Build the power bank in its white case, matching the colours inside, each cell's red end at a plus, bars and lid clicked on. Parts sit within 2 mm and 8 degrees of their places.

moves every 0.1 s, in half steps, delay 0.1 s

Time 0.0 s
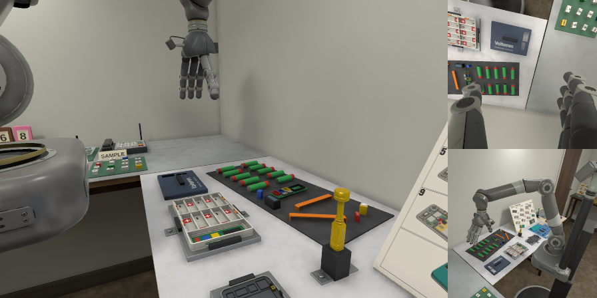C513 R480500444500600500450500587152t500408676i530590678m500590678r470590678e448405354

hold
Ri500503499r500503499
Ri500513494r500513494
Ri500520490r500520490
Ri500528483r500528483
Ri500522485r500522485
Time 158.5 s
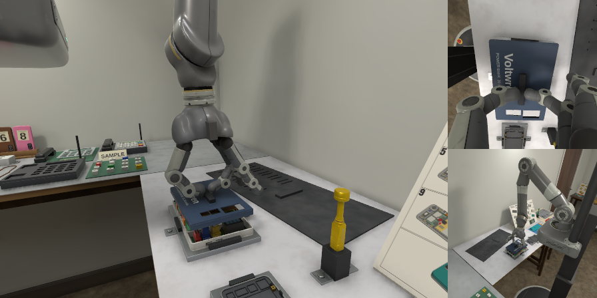C513 R489550363503600501592497538007t500484658i530595676m500513660r470602674e488383367

R500502502500500498500
hold
hold
R500508498502500502500
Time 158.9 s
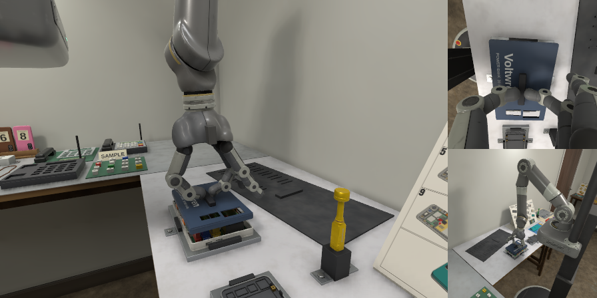C513 R489551363504600501593496538007t500484658i530595676m500513660r470602674e487383368

R503516496501500504500
R502516498
R500514500500500502500
R498514500
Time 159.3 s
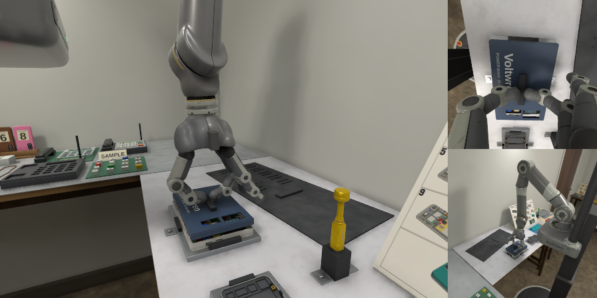C513 R489554362502600502593498538007t500484658i530595676m500513660r470602674e491387366

R500516500
R500518498
R500522498
R500524500e507526516
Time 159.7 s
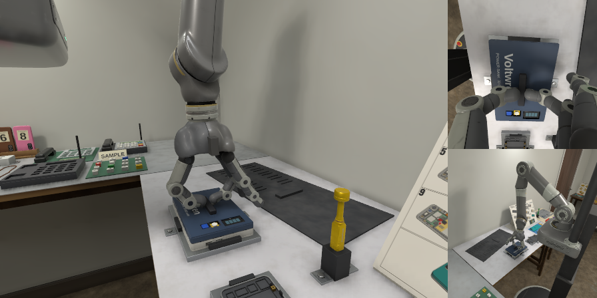C513 R489556362502600502593498538008t500484656i530595676m500514658r470602674e492388367

R500526500e507528516
Re508524512
hold
R502520500
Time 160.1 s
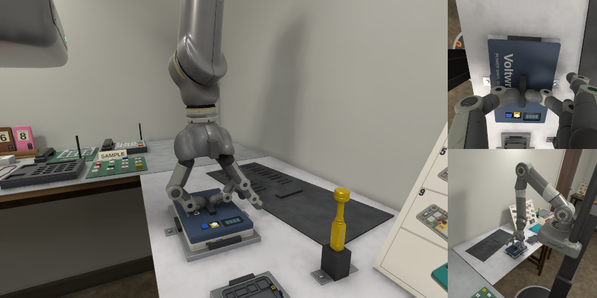C513 R489557362502600502593498538008t500483655i530595676m500515657r470602674e492389368

hold
R502516500
R502506500
R500498500
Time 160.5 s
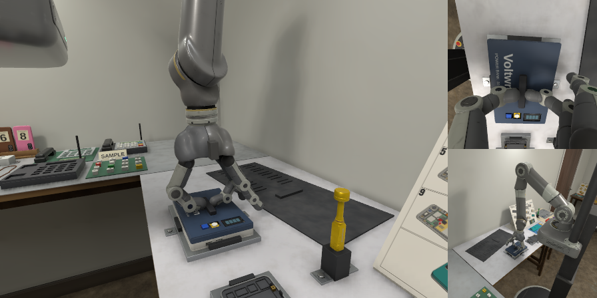C513 R489557362502600502593498538008t500483656i530595676m500514658r470602674e492389368

R500492500
R500490500
R500490500
R500492500
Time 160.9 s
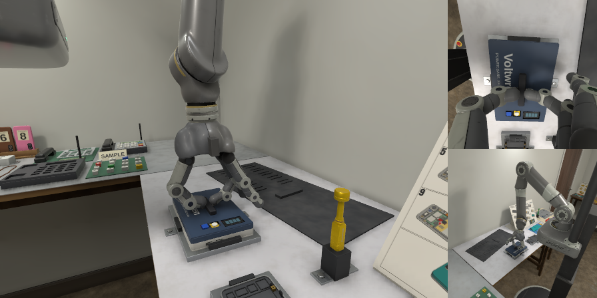C513 R489555362501600502593498538007t500483658i530595676m500513660r470602674e491388367

hold
hold
R500496500m500494497r500505497
Rt500502499m500498499r500502499
R500496500t500499500m500501500r500501500
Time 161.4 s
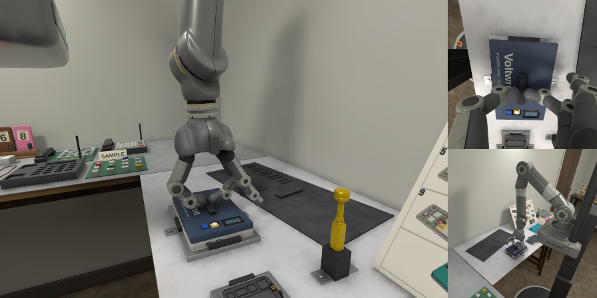C513 R489555362501600502593498538006t500484658i530595676m500513660r470603674e491387367

R500496500t500497500m500502500r500499501
R500494500t500496500m500504500
R500488500t500492500i500510495m500509500r500507496
R500468500i500517491r500513491
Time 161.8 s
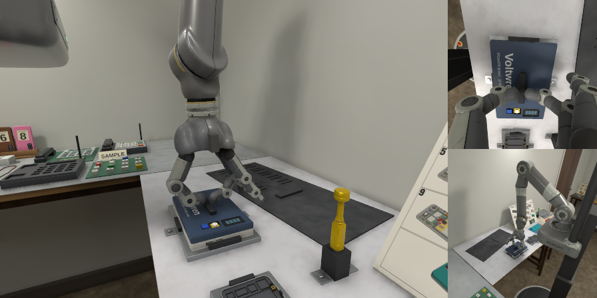C513 R489554362501600502593498538012t500481658i530595676m500516661r470602674e490385366

R500446500i500517491r500519487
R502426502i500516489r500514490
R508416510i500514490r500507495
R516422523i500511491r500507494
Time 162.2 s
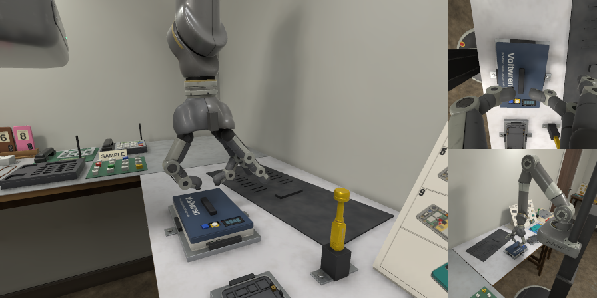C513 R490540363502600502593498538024t500475658i530615665m500522660r470618663e481370357

R522436535r500505495
R521458530i500502498
R513478519r500505496
R507492507i500503497r500503497
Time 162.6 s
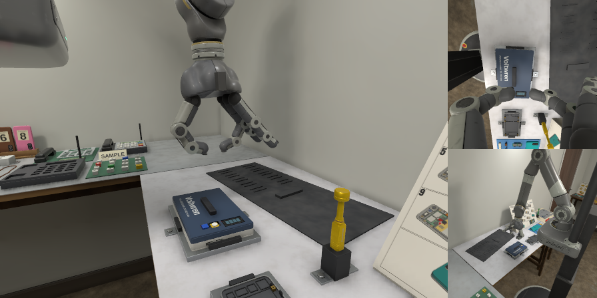C513 R494528369502600502593498538025t500475658i530621660m500523660r470620661e474363352

Ri500505496
Rr500505496
Ri500504496r500505496
Ri500501499
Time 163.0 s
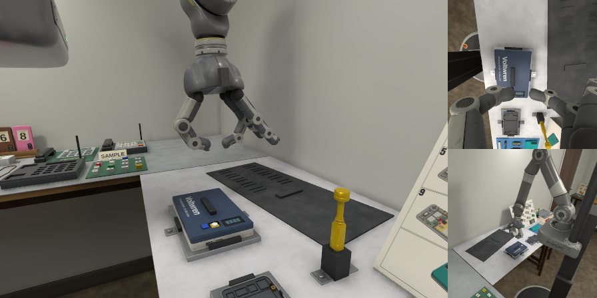C513 R494527370501600502593498538025t500475658i530624657m500523660r470620661e474363351

Rr500503497
hold
hold
hold
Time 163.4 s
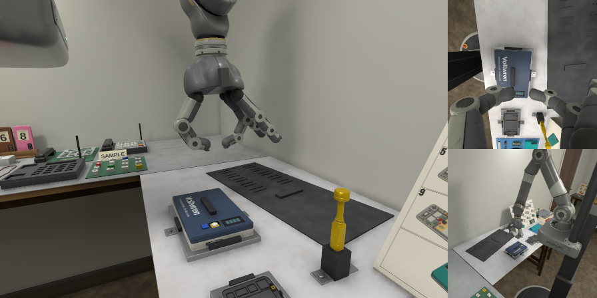C513 R494527369501600502593498538025t500475658i530625657m500523660r470624657e474363351

hold
hold
hold
hold
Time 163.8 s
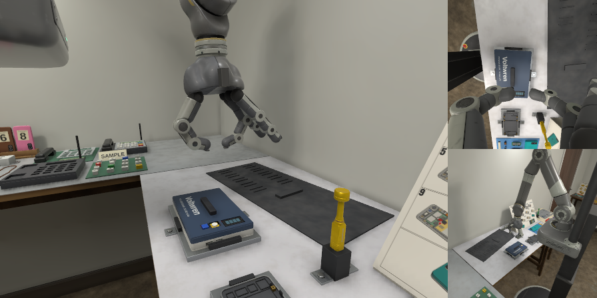C513 R494527369501600502593498538025t500475658i530625657m500523660r470625657e474363351

hold
hold
hold
hold
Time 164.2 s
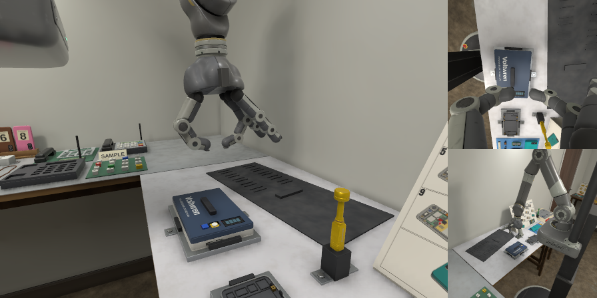C513 R494527369501600502593498538025t500475658i530625657m500523660r470625657e474363351

done
